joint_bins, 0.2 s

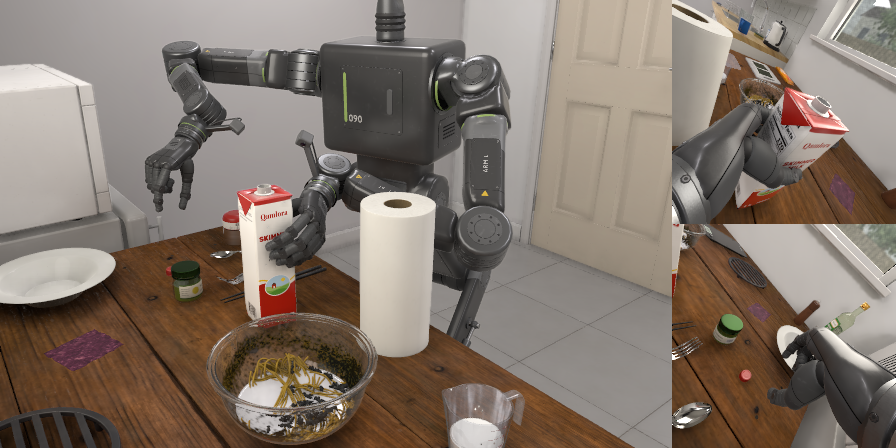R joints 104 72 -115 133 -148 52 -105, 448 -242 134, 25 4 -97, 95 17 25, 34, tips 15 13 125, 15 81 125, 6 43 74, -10 40 66, -21 39 59. L joints 43 23 -69 120 -29 -101 148, 503 70 148, 86 -35 -37, -40 -91 -7, 61, tips 15 -8 124, 21 -84 126, 4 -83 126, -13 -83 122, -28 -82 109. Torso joints 286. Camera 1149 698 527, -75 -56 -36, -60 80 -1

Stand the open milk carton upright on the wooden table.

128 128 128 128 128 128 128 90 128 128 128 128 128 128 128 128 128 128 128 128 128 128 128 122 124 132 125 122 129 125 123 128 128 128 128 128 128 128 128 128 128 128 128 128 128 128 128
